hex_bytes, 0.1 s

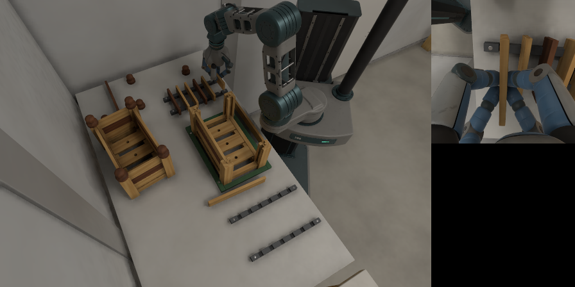R 9 881 872, 0 100 0, -97 0 23, 11, tips 0 -15 156, 14 0 156, 0 15 156, -15 0 155. Base. Camera 979, 1 86 51, 100 -1 0

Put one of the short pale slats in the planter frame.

8CC7F97017FA7FD67FFFF800800800800800800800800800800800800800800800
